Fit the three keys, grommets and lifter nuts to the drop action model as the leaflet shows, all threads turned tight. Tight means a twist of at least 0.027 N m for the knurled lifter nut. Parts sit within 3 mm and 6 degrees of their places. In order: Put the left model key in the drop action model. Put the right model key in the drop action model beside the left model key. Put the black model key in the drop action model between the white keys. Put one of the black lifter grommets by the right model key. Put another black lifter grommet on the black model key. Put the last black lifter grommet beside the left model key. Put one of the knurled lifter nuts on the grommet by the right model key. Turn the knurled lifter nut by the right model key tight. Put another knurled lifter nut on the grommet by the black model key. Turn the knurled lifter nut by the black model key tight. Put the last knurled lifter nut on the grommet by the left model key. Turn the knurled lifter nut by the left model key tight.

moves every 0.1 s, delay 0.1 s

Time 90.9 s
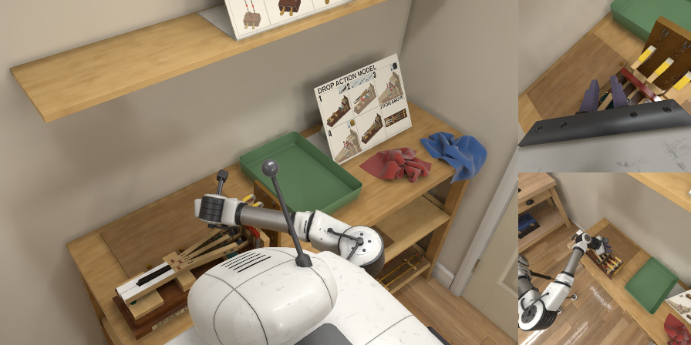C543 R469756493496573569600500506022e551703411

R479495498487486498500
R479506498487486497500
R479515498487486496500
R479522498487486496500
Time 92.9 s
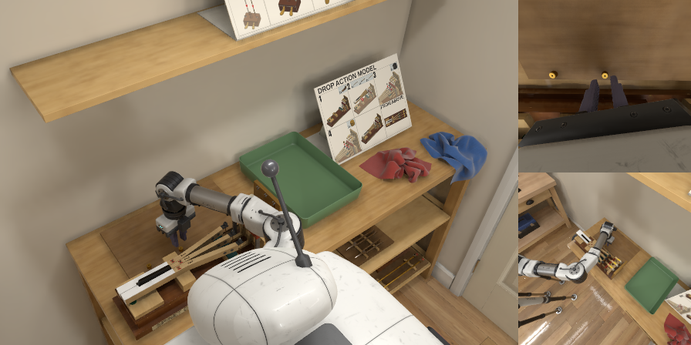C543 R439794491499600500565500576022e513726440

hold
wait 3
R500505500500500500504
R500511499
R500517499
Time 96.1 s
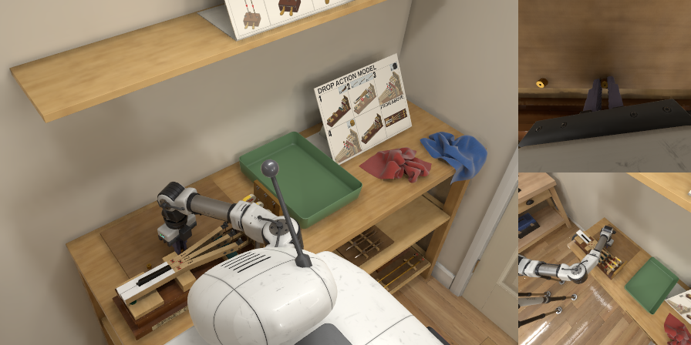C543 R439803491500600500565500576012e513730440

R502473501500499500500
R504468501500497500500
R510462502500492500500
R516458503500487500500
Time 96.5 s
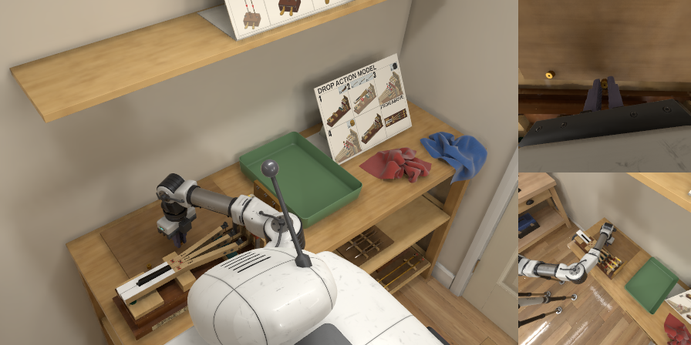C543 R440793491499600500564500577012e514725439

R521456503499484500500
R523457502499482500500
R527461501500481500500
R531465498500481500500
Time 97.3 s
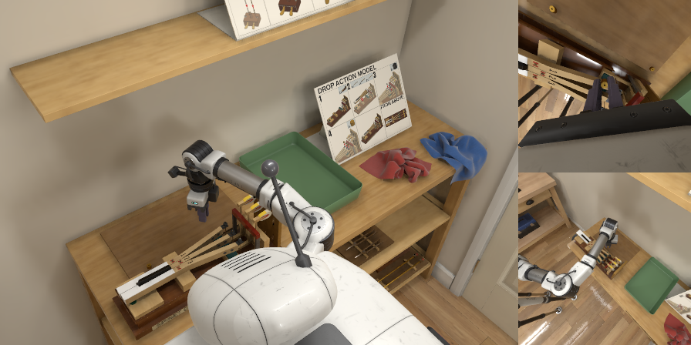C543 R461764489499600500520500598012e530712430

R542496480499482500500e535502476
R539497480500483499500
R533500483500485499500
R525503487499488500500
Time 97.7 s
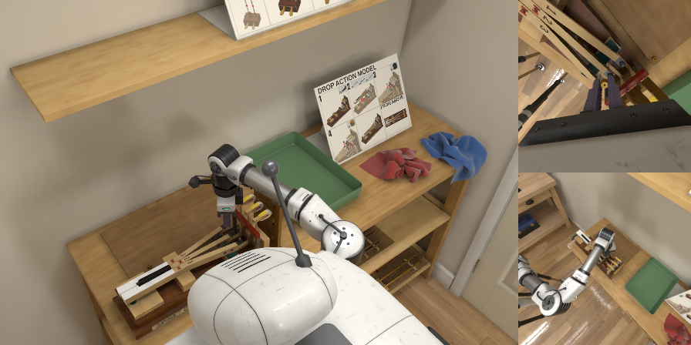C543 R478762481500600500493500600012e545712420

R515510492499493500500
R507516496
R502518499500499500500
R500516499
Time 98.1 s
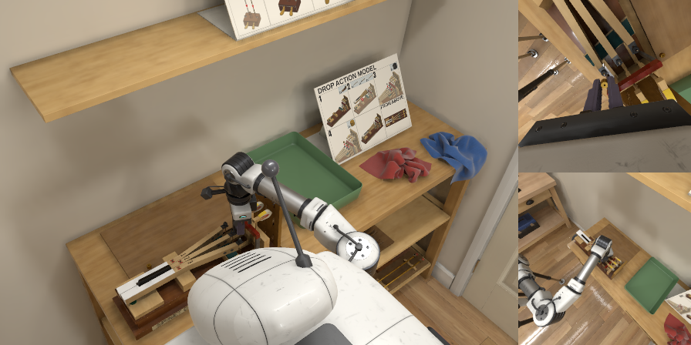C543 R486765477500600500482500598012e551715415

R500510500
R500504500
hold
hold
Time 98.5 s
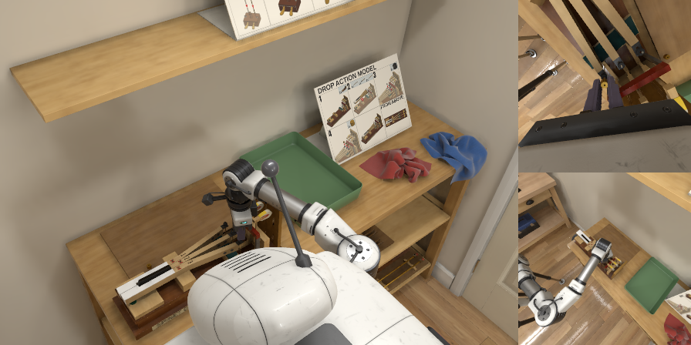C543 R486770477500600500481500598012e551717415

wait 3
R500501500
R499503499
R499504499
R500504500
R500504500
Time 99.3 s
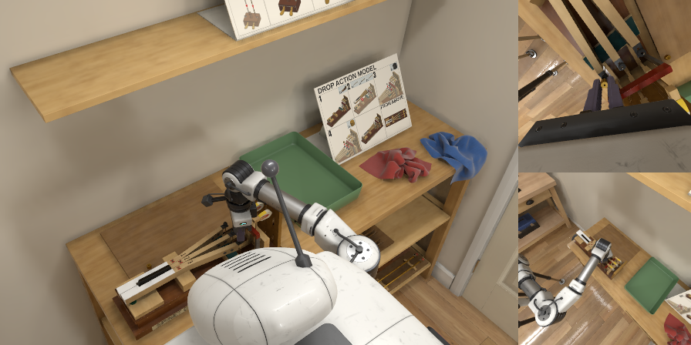C543 R485771477500600500481500598012e552717415

R500505500
R500504500
R500500500
hold
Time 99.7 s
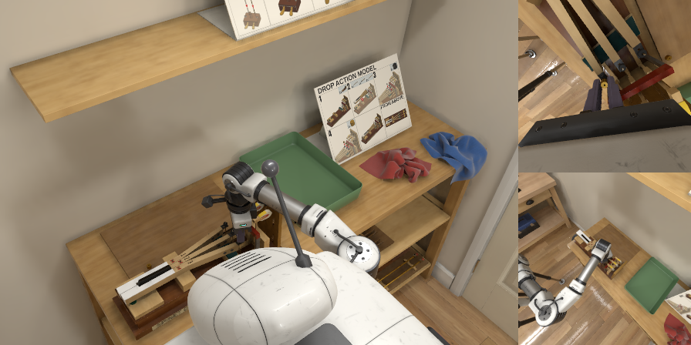C543 R485772477500600500481500598012e552718415

hold
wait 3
R500500500500511500500
R500500500500524500500
R500500500500539500500
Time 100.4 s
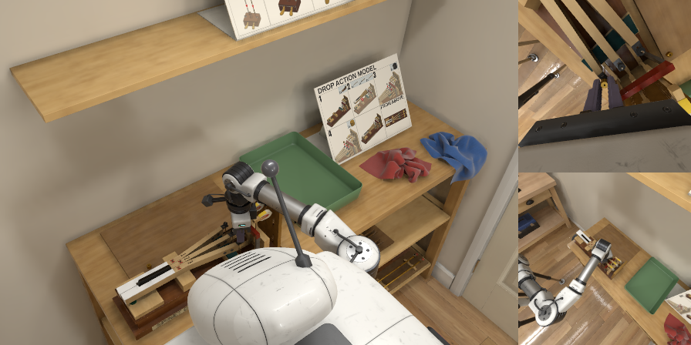C543 R485772477500600500491500600012e552718415

R500500500500549500500
R500500500500554500500
R500500500500556500500
R500500500500556499500
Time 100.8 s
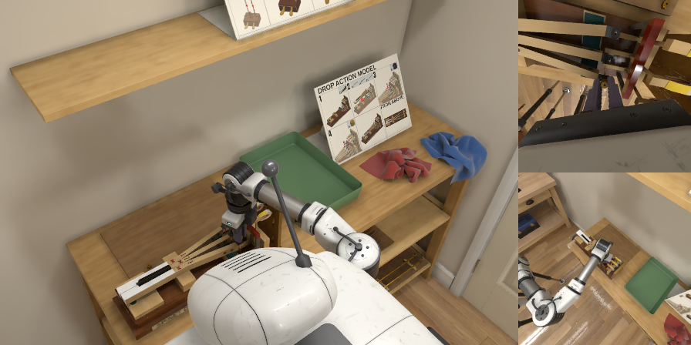C543 R485772477499600500557500582012e551715414

R500500500500556499500
R500500499500556500500
R500500499500556500500
R500500499500556499500
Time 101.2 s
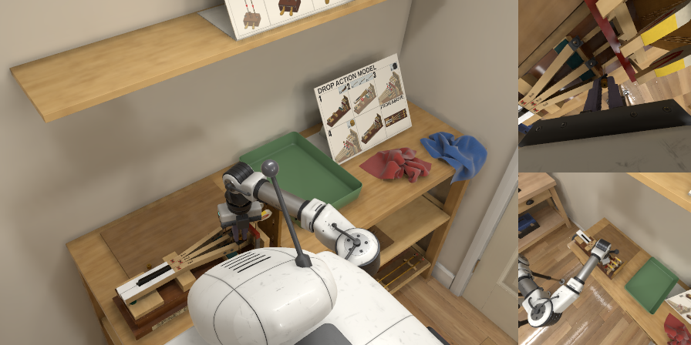C543 R485772477499600501599501516012e551710414

R500500499499556499500
R500501499499556500500
R500501499500556500500e497492499
R500500500500556499500e501502500
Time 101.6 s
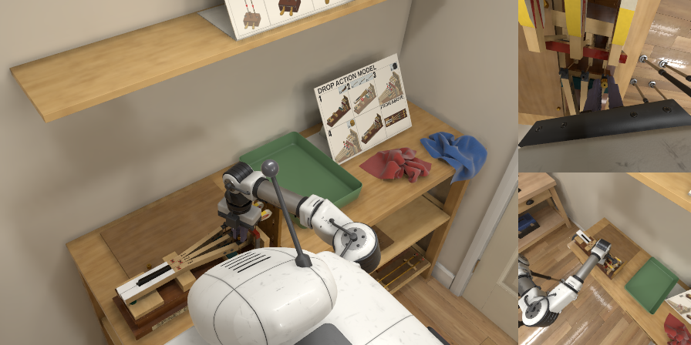C543 R485772477499600500586501449012e549704413

R500501500499556499500
R500501499499556500500
R500501499500556500500
R500501499500556499500e496488498
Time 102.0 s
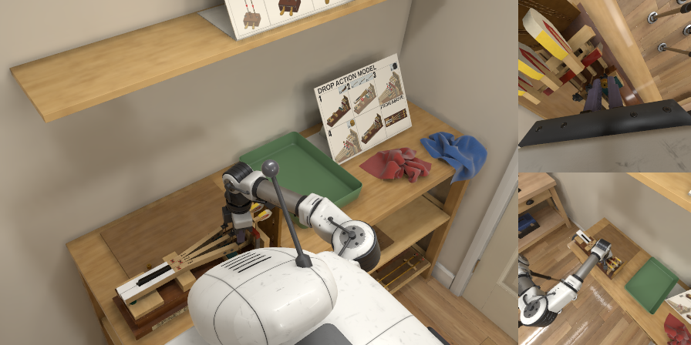C543 R485772477499600501513501401012e548703413

R501501499499552499500
R501501499499533500500
R500501499500513500500
hold
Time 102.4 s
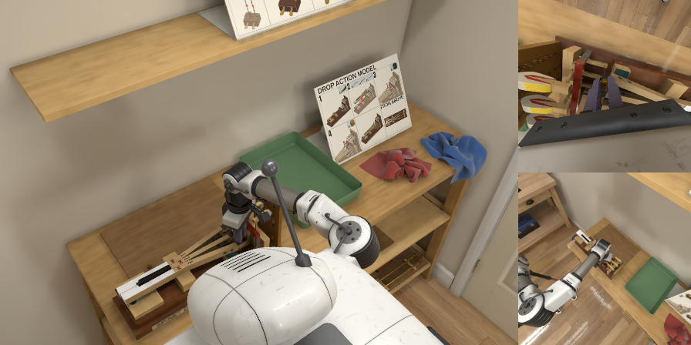C543 R485772477500600501456500410012e547698412

R500501499499500500500
hold
hold
R501501499500499500514
R500501499500497500506
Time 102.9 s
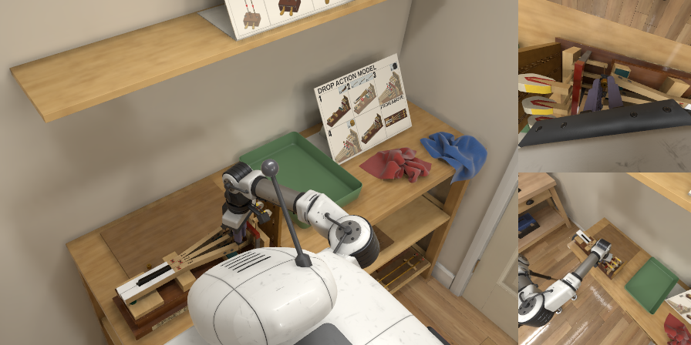C543 R485772477500600500455500411012e547698412

R500501499499493500500
R500501499499486500500
R500500500500470500500
R500499501500454500500
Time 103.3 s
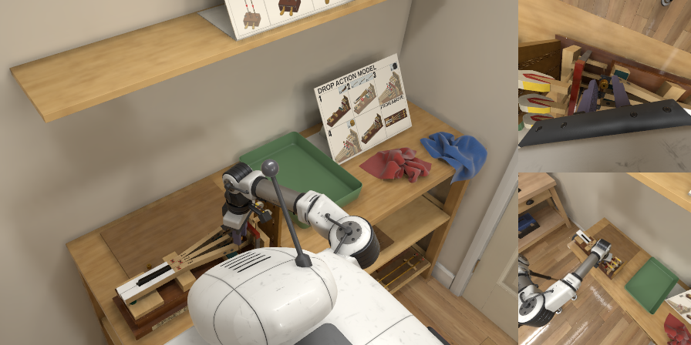C543 R485772477500600500464500407021e547699412

R500499501500446500500
R500500500500445501500
R501500500500444501500
R500500500500444501500
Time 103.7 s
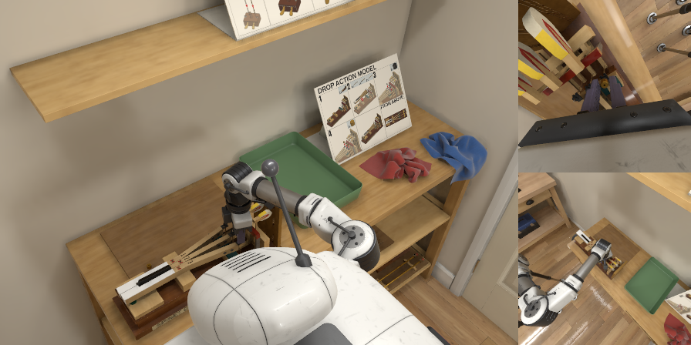C543 R485772477500600500533500406018e549704413

R500500500501444500500
R500500500501444500500e504516502
R500500500500444500500
R500500501500445500500
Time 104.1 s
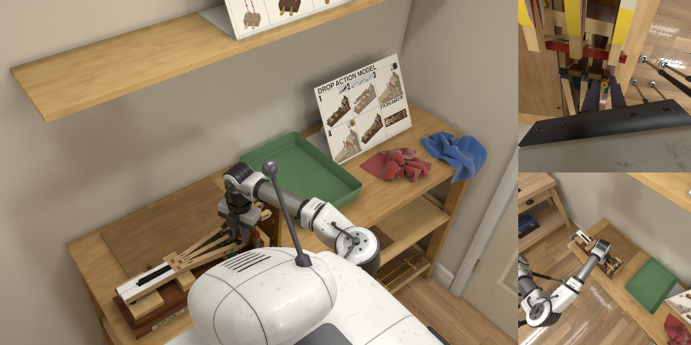C543 R485772477500600500586501449018e551709414

R500500501500445500500
R500500500500444500500
R500500500500444500500
R500500500500444500500
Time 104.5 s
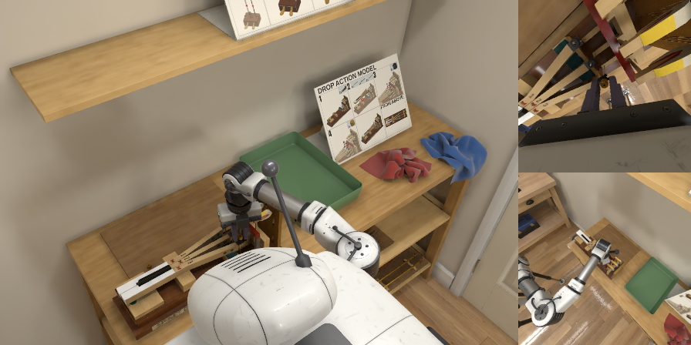C543 R485772477500600500594500535018e551714414

R500500500500444500500
R499500500500444501500
R500500500500445501500
R500500500500445500500
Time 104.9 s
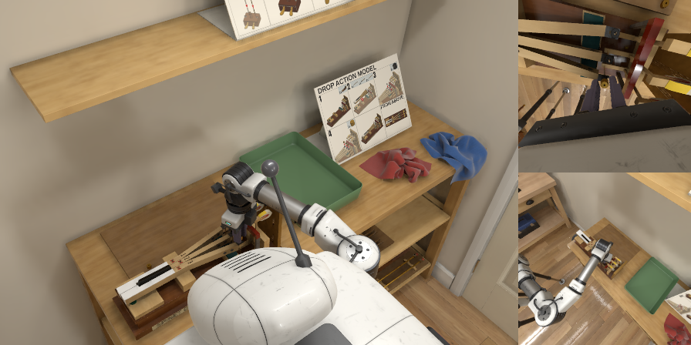C543 R485772477500600500540500592018e552718415

R500500500500444500500
R499500500500444500500
R500500500500444500500
R500500500500444500500
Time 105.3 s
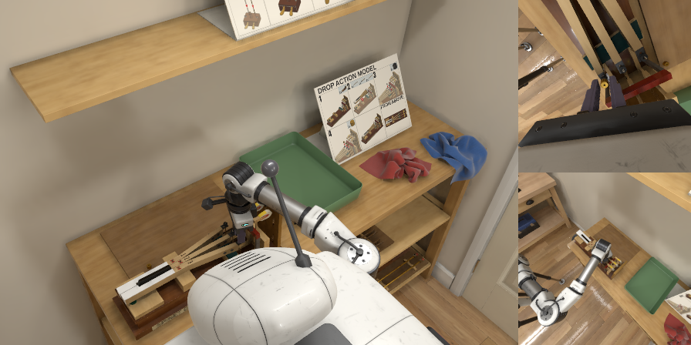C543 R485772477500600500463500593018e552721415

R500500500500444500500e501511501
R500500500500445500500
R500501500500445500500
R500500500500444500500
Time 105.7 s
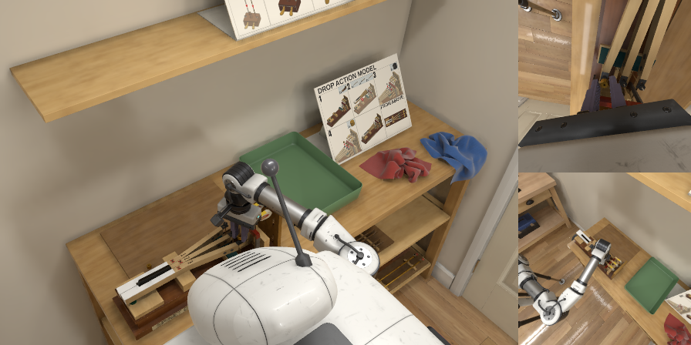C543 R485772477500600500408500539018e552724416

R500500500500444500500
R500500500500448500500
R500500500500466500500
hold
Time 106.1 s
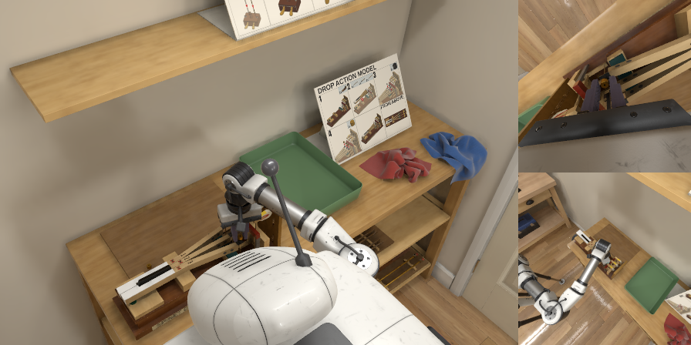C543 R485772477500600500404500471018e552726416

hold
hold
R500500500500501500490
R500500500500503500500
R500500500500507500500
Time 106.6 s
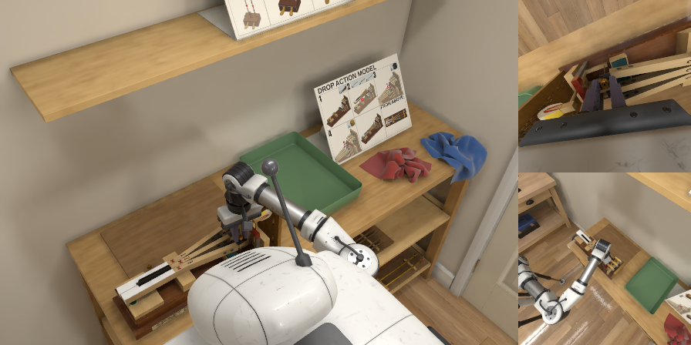C543 R485772477500600500412500452018e552726416

R500500500500513500500
R500500500500529500500
R500500500500545500500
R500500500500554500496
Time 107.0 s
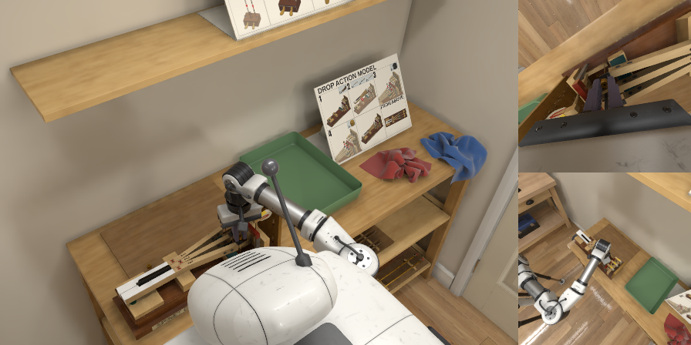C543 R485772477500600500404500473012e552726416

R500500500500556500500
R500500500500556500500
R500500500500555500500
R500500500500555500500
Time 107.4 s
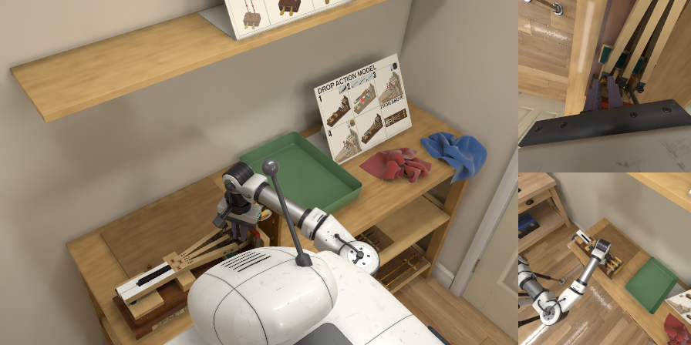C543 R485772477500600500408500539012e552723416

R500501500500556500500
R500501500500556500500
R500501500500555500500e500496499
R500501500500555500500
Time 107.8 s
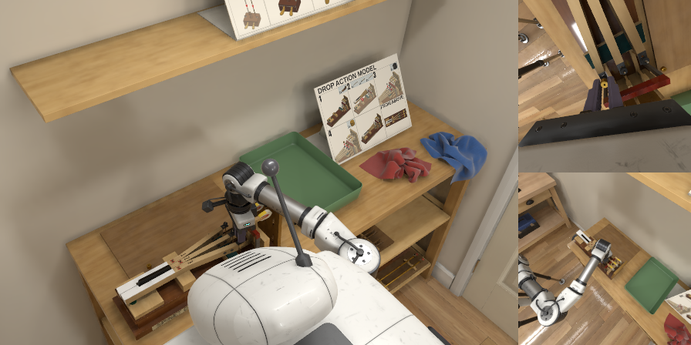C543 R485772477500600500473500596012e552720415

R500501500500556500500
R500501500500556500500
R500501500500556500500
R500501500500556500500
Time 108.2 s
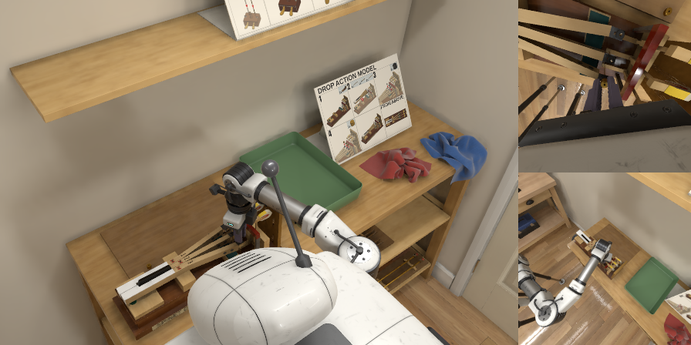C543 R485772477500600501550500587012e552718415

R500501500500555500500
R500501500499555500500
R500501500499556500500
R500501500500556499500
